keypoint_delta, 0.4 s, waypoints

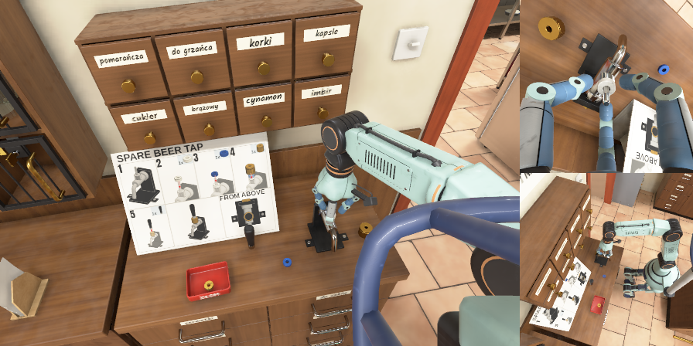R 146 611 477, 0 100 0, -98 0 -19, 37, tips 0 -27 147, 23 13 147, -23 13 146. Base. Camera 746, -4 69 72, 100 6 0

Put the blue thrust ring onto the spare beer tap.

R479439487504500506497500496t500500500i500500500m499501500
